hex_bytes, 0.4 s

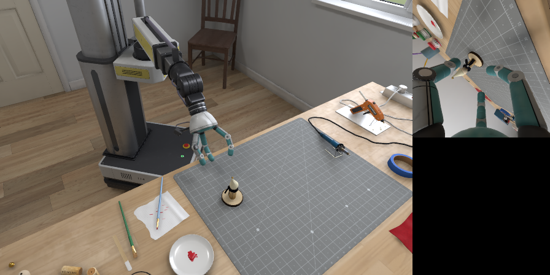R 33 606 592, 32 70 -64, 66 32 68, 69, tips 0 -50 147, 17 10 147, -50 29 147. Camera 1437, 1 66 75, 100 -2 0

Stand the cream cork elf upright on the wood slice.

82981375682F7AA7FB83D800800800800800800800800800
